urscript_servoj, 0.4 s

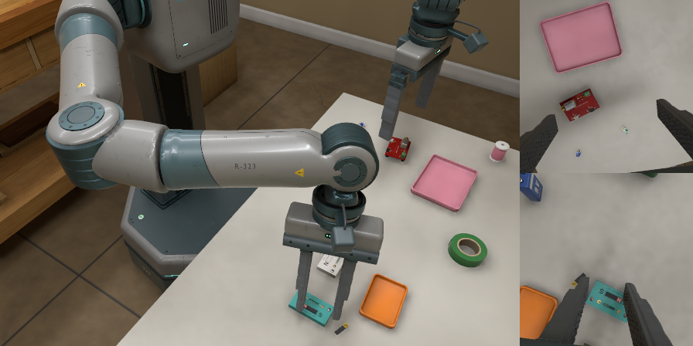R joints 89 36 -85 76 73 -97 100, 751 -332 48, 12 -22 -97, -88 -48 0, 45. L joints 98 20 -84 86 97 -99 67, 647 64 137, 0 0 -100, 0 -100 0, 128. Torso joints 567. Camera 919 -642 665, -49 52 -70, 73 69 0
servoj([1.5509, 0.6270, -1.4795, 1.3268, 1.2780, -1.6900, 1.7419]) # right
rq_move(166) # right
servoj([1.7074, 0.3494, -1.4681, 1.4936, 1.6854, -1.7283, 1.1621]) # left
rq_move(0) # left
set_torso([0.567])

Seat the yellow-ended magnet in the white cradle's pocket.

servoj([1.5583, 0.6473, -1.4972, 1.2937, 1.3113, -1.4972, 1.0372]) # right
servoj([1.7081, 0.3491, -1.4678, 1.4925, 1.6860, -1.7291, 1.1616]) # left
